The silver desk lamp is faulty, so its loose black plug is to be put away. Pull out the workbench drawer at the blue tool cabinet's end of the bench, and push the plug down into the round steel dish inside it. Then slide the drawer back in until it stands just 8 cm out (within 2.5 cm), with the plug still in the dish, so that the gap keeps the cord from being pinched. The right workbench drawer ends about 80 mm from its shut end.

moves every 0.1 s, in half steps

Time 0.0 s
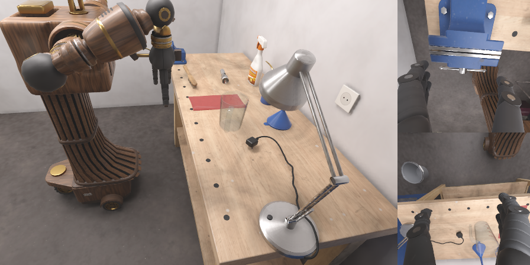C538 R475589418500600500478500598126t500425645i523574647m500574647r477574647e402566389 L439614643500600500521500402126t500576645i523426647m500426647r477426647e364514650

hold
R500496500e500496500 L500496500
R500486500e500488500 L500486500e500488500
R500474500e500476500 L500476500e500476500
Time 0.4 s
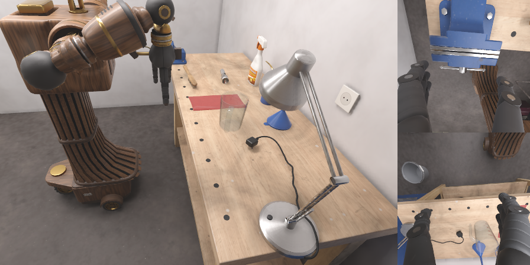C538 R475587418500600500478500598126t500425645i523574647m500574647r477574647e402564389 L439612643500600500521500402126t500576645i523426647m500426647r477426647e364513650

R500464500e500466500 L498464501e500464500
R500454500e496446501 L498454501e499458498
R500446500e488422504 L500446500e496454495
R498448501e488428504 L499448498e496454495
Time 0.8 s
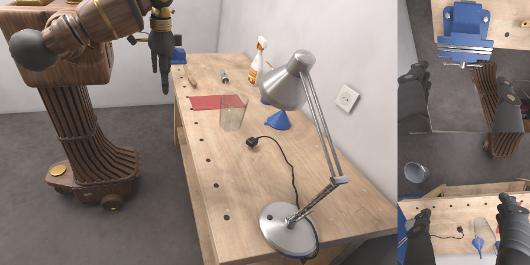C538 R475576418500600500478500598126t500425645i523574647m500574647r477574647e401551390 L439602643500600500521500402126t500576645i523426647m500426647r477426647e364504650

R498454501e496448501 L497454500e499458498
R500458500e500460500 L500458500e500460500
R502460499e500460500 L502460499e500460500
R500462500e502466499 L500462500e501462502
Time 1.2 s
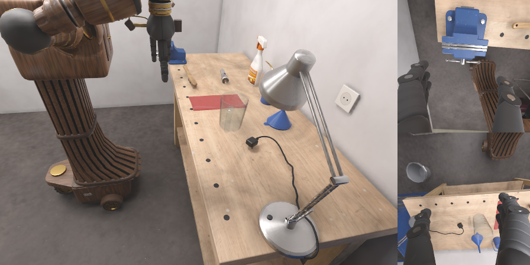C538 R475567418500600500478500598126t500425645i523574647m500574647r477574647e400541390 L439592643500600500521500402126t500576645i523426647m500426647r477426647e363495650

R498460501e502466499 L500462500e501460502
R498460501e502464499 L500460500e501460502
R500460500e502462499 L498460501e500460500
R500460500e500460500 L500458500e500460500
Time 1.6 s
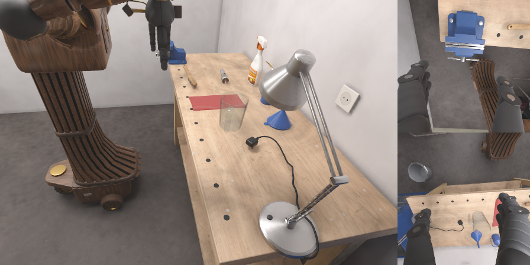C538 R475558418500600500478500598126t500425645i523574647m500574647r477574647e400533390 L439584643500600500521500402126t500576645i523426647m500426647r477426647e364486650

R500458500e500458500 L500458500e500460500
R500460500e500462500 L500460500e500460500
R500460500e502464499 L499462498e500460500
R500464500e506476498 L499464498e501462502
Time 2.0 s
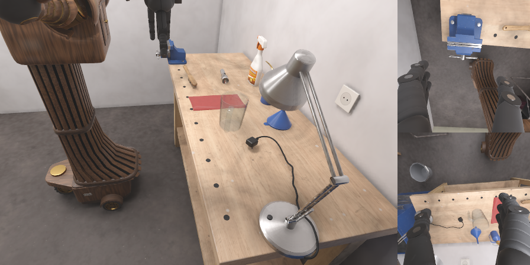C538 R475549418500600500478500598126t500425645i523574647m500574647r477574647e400524390 L439575643500600500521500402126t500576645i523426647m500426647r477426647e364477650

R500472500e513500494 L498472501e504466505
R500484500e510504497 L500484500e504480505
Re503500500
hold
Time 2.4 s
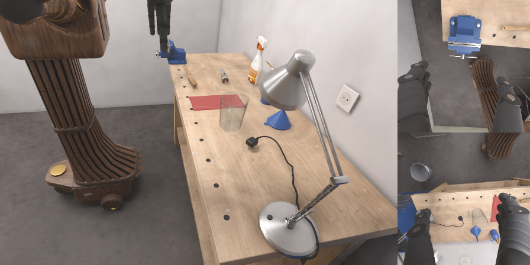C538 R475547418500600500478500598126t500425645i523574647m500574647r477574647e402524389 L439572643500600500521500402126t500576645i523426647m500426647r477426647e364472650

hold
hold
hold
R505516496507500505500t500507500i500493500m500493500r500493500
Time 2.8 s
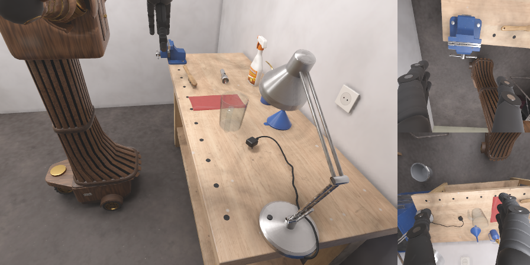C538 R475547418500600500478500598126t500425645i523573647m500573647r477573647e402523389 L439572643500600500521500402126t500576645i523426647m500426647r477426647e364472650

R511538494513500513500t500512500i500488500m500488500r500488500
R517560492519500518500t500511500i500489500m500489500r500489500
R517574489522502521500t500509499i500490499m500490499r500490499e516532500
R514584486525504521500t500507499i500489499m500489499r500489499e518540501
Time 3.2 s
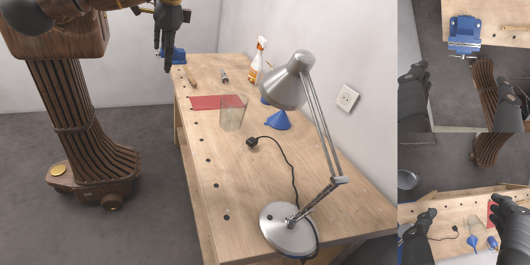C538 R478561417485598516481482596102t500438645i523558647m500558647r477558647e406530389 L439572643500600500521500402126t500576645i523426647m500426647r477426647e364472650

R511586481525506521500t500506500i500489500m500489500r500489500e514544501
R506580485524506517500t500506500i500488500m500488500r500488500e515542503
R506570488521506514500t500507500i500487500m500487500r500487500e500502500
R503564487520506509500t500509500i500488500m500488500r500488500e500502500 Le500502500
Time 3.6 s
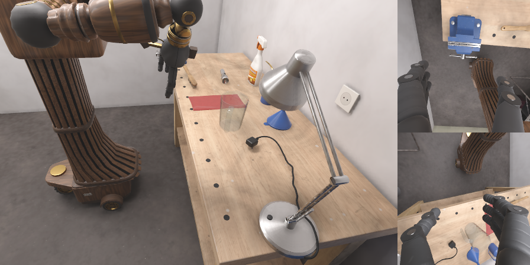C538 R479578414475590534489462592081t500445645i523543646m500543646r477543646e409536389 L439572643500600500521500402126t500576645i523426647m500426647r477426647e365471651

R503566487521508506500t500510500i500488500m500488500r500488500e502512499
R501572492525510505500t500510499i500488500m500488500r500488500e502518499
R501574489525512503500t500510499i500490500m500490500r500490500e503520500 L500496500
R500586487528514500500t500510500i500495500m500495500r500495500e497536500
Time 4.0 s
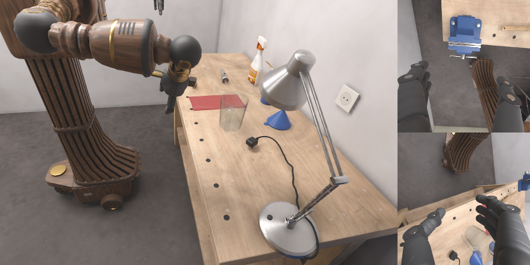C538 R479595412475581553497445583057t500456645i523530647m500530647r477530647e409540390 L439572643500600500521500402126t500576645i523426647m500426647r477426647e365471651

R501590489530516496500t500511500i500497500m500497500r500497500
R503588495531518493500t500512500i500498500m500498500r500498500
R503586497529520492500t500502500
R500588497527520489500t500511498i500492499m500492499r500492499
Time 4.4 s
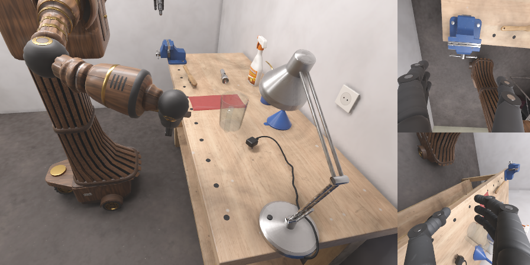C538 R480615411488567573505427568045t500465645i523528647m500528647r477528647e407556390 L439572643500600500521500402126t500576645i523426647m500426647r477426647e364472650

R497588497524522488500t500505500i500499500m500499500r500499500
R496586498524524488500i500501500m500501500r500501500
R496582498523526487500
R496580498521528488500
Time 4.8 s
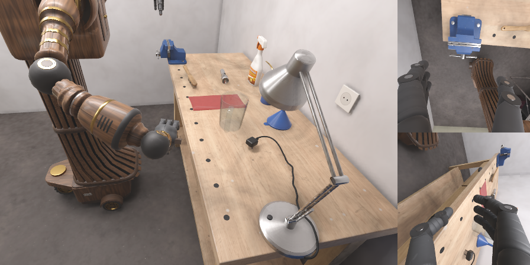C538 R480633411509552585509415552040t500470645i523527646m500527646r477527646e402570393 L439572643500600500521500402126t500576645i523426647m500426647r477426647e364472650

R493578498518528488500
R494574499517528486500
R497568500516530487500
R498566501514530486500
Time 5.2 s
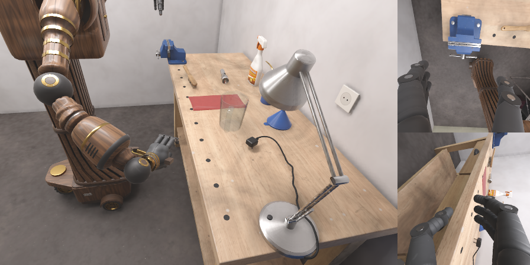C538 R480647411529540587510409539040t500470645i523528646m500528646r477528646e397583398 L439572643500600500521500402126t500576645i523426647m500426647r477426647e364472650

R497562500514530486500
R500558500513532487500
R501556502510534487500
R500556500508534488500
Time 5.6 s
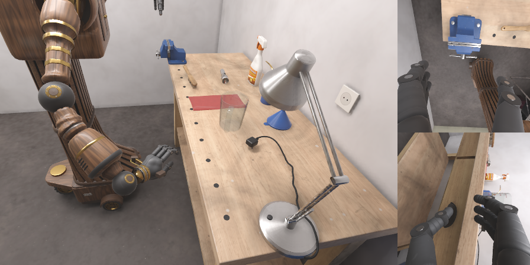C538 R480662411556526578508404527040t500470645i523528646m500528646r477528646e393594404 L439572643500600500521500402126t500576645i523426647m500426647r477426647e364472650

R500556500508534491500
R500554500508534491500
R501550502508534491500
R508544504508536491500
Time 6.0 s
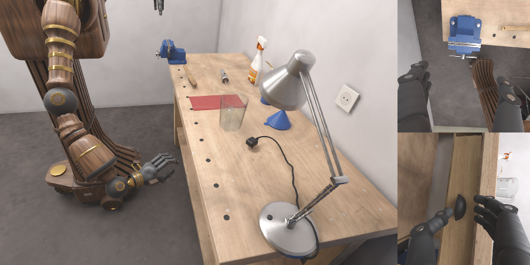C538 R481673410576517562507402518040t500470645i523528646m500528646r477528646e389603412 L439572643500600500521500402126t500576645i523426647m500426647r477426647e364472650

R513536507508534491500
R519526508508534488500
R525516508508534488500
R532508510511534488500
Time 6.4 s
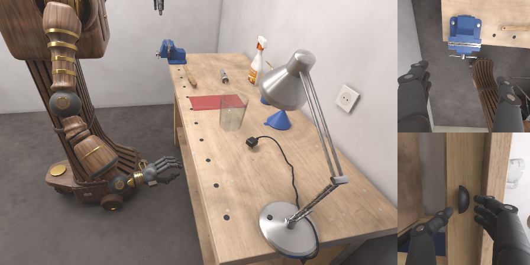C538 R486678412591506541502401510040t500470645i523528646m500528646r477528646e387610420 L439572643500600500521500402126t500576645i523426647m500426647r477426647e364472650

R534502511512532490500
R532502510514530491500
R525502508511526494500
R518502506507520497500
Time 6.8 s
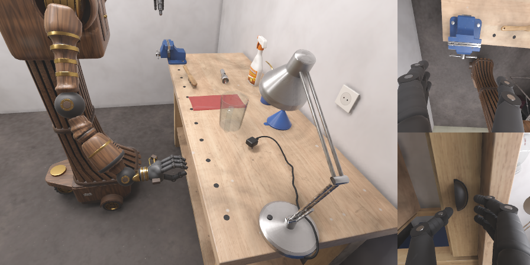C538 R493679413598498522498400501040t500470645i523528646m500528646r477528646e387614426 L439572643500600500521500402126t500576645i523426647m500426647r477426647e364472650

R511502504506512498500
hold
hold
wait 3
R500498500
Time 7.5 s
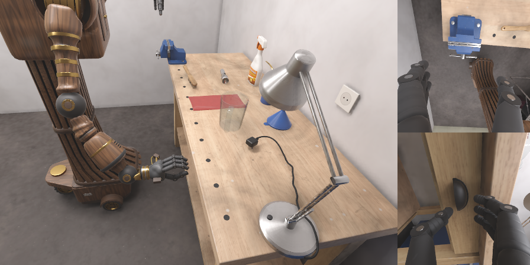C538 R494679414598497518497400499040t500470645i523528646m500528646r477528646e387616428 L439572643500600500521500402126t500576645i523426647m500426647r477426647e364472650

R500496500
hold
hold
R517502505
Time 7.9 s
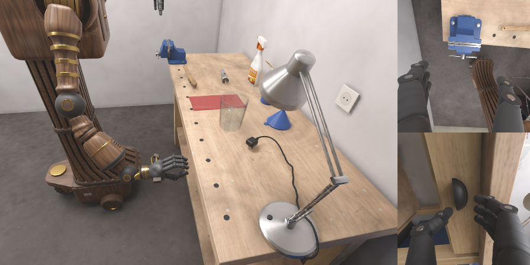C538 R494679414598497518497400499040t500470645i523528646m500528646r477528646e386615428 L439572643500600500521500402126t500576645i523426647m500426647r477426647e364472650

R537504511
R550504514
R551502513
R543500512
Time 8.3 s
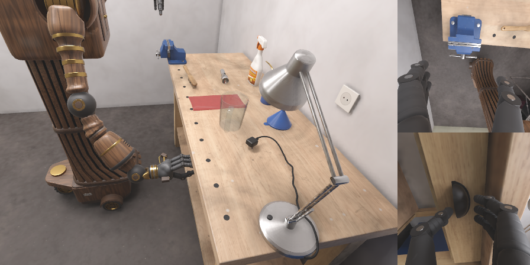C538 R502680416598497518497400499040t500470645i523528646m500528646r477528646e396617432 L439572643500600500521500402126t500576645i523426647m500426647r477426647e364472650

R532500508
R517500502
hold
R500500500
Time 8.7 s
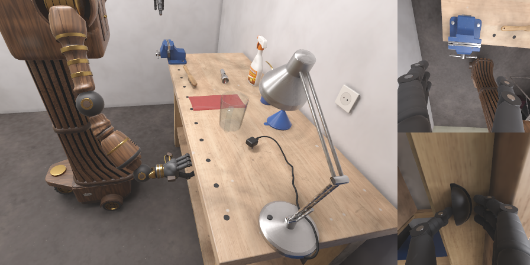C538 R508680417598497518497400499040t500470645i523528646m500528646r477528646e401617434 L439572643500600500521500402126t500576645i523426647m500426647r477426647e364472650

hold
Rt500504500i500496500m500496500r500496500
Rt500505500i500495500m500495500r500495500
R503500500t500505500
Rt500505500i500495500m500495500r500495500
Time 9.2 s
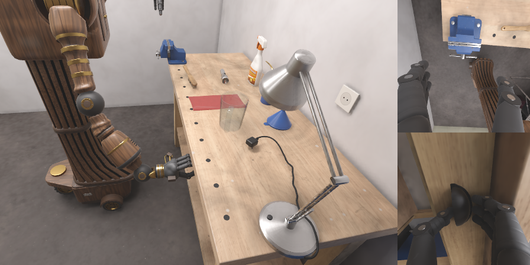C538 R508680417598497518497400499031t500474645i523523646m500523646r477523646e402617434 L439572643500600500521500402126t500576645i523426647m500426647r477426647e364472650

R504498502t500505500i500495500m500495500r500495500
Rt500505500i500495500m500495500r500495500
R503500500t500505500i500495500m500495500r500495500
R503500500t500499500i500495500m500495500r500495500
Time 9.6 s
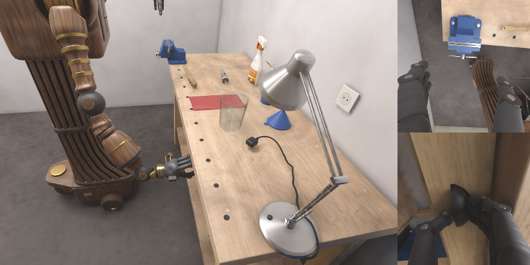C538 R509680417598497518497400499021t500479645i523517646m500517646r477517646e403617435 L439572643500600500521500402126t500576645i523426647m500426647r477426647e364472650

R504498502i500495500m500495500r500495500
R501498502t500498500i500495500m500495500r500495500
R496498498i500495500m500495500r500495500
R478500495i500495500m500495500r500500499
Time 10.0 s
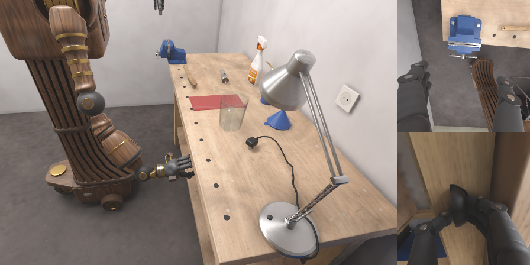C538 R508679417598497518497400499019t500476645i523513647m500513647r477513647e402617435 L439572643500600500521500402126t500576645i523426647m500426647r477426647e364472650

R454500491t500506499i500497499m500497499r500497499
R427502482500500500500t500522492i500491496m500490496r500489496
R401504477t500535483i500482491m500481491r500480492
R382504472t500541478i500478489m500477489r500477489
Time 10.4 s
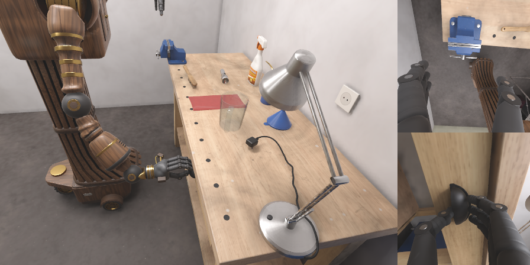C538 R495679415598497518497400499019t500477645i523514647m500514648r477515647e390616430 L440572643500600500521500402126t500576645i523426647m500426647r477426647e364472650

R382502472t500538479i500477489m500477489r500476489
R392500474t500532482i500481491m500481491r500480491
R404500477i500483493r500482492
R406498479
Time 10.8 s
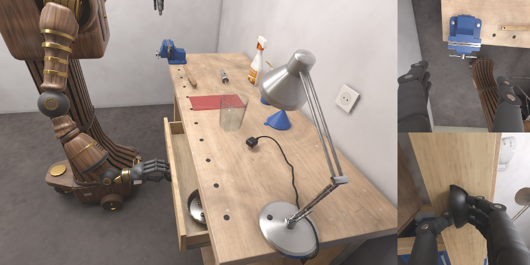C538 R473680410598496519496400499010t500482643i523510645m500511646r477511646e374613424 L439572643500600500521500402126t500576645i523426647m500426647r477426647e364472650

R401498477
R397498475
R397498475
R403498476
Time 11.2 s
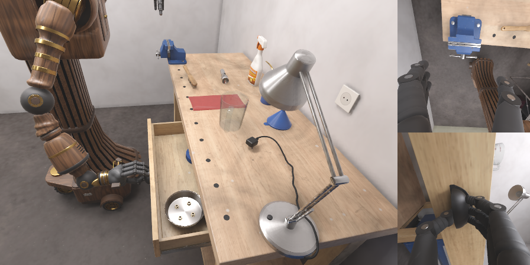C538 R452680405598496519496400499010t500482643i523510646m500511646r477511646e363608421 L439572643500600500521500402126t500576645i523426647m500426647r477426647e364472650

R413498478
R432498483
R450498486
R472498491
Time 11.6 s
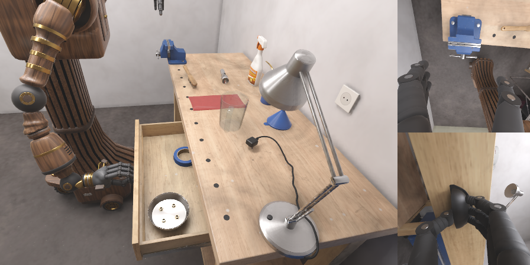C538 R439680402598496519496400499010t500482643i523510646m500511646r477511646e357606420 L439572643500600500521500402126t500576645i523426647m500426647r477426647e364472650

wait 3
R496498495t500516493i500491496m500491496r500491496
Rt500499500i500499500m500499500r500499500
R495498494t500499500i500501500m500501500r500501500
R494500492t500498500i500503500m500503500r500503500
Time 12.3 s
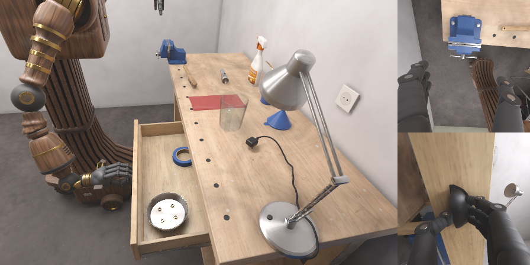C538 R439680402598496519496400499015t500479643i523511646m500512646r477512647e356605420 L439572643500600500521500402126t500576645i523426647m500426647r477426647e364472650

R494500492t500498500i500504500m500504500r500504500
R491500492t500493500i500513500m500512500r500512500
R474494490t500481501i500523500m500520500r500523500
R457484486500498500500t500470500i500527500m500526500r500526500
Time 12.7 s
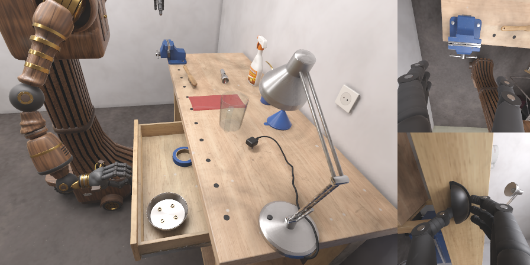C538 R436679400598497518497400499035t500471644i523524646m500523647r477524647e355604419 L439572643500600500521500402126t500576645i523426647m500426647r477426647e364472650

R456462474500492500500t500467498i500521500m500522500r500521500
R463440461503486500500t500485500
R474420455506478501500t500500501
R487408459508472504500t500507501
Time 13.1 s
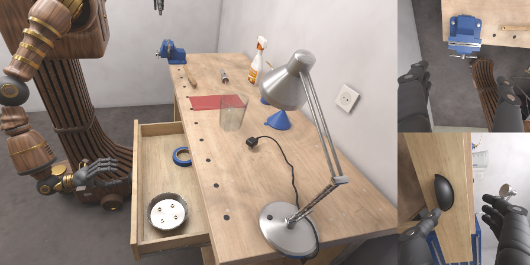C538 R428667393596497528498400497079t500447644i523544646m500544647r477544647e352592410 L439572643500600500521500402126t500576645i523426647m500426647r477426647e364472650

R506404469512468506500
R523410484516470507500t500504500
R554428497519480511500
R583448505519492511500
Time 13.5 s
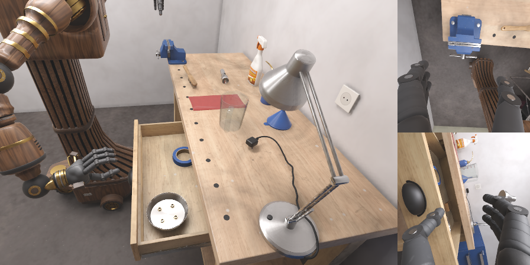C538 R433648389588499547506401486074t500452645i523545646m500545647r477545647e359573396 L439572643500600500521500402126t500576645i523426647m500426647r477426647e364472650

R600470506518502509500
R605484505515510506500
R606490504515516506500
R605492505516520507500
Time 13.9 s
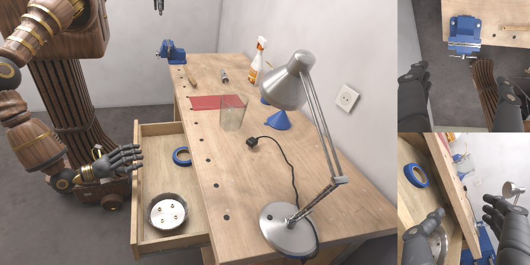C538 R456643390591498542511404473074t500453645i523545646m500545647r477545647e368571392 L439572643500600500521500402126t500576645i523426647m500426647r477426647e364472650

R604490508518520509500
R604486511518518509500
R605482515520516512500
R605480518523516512500
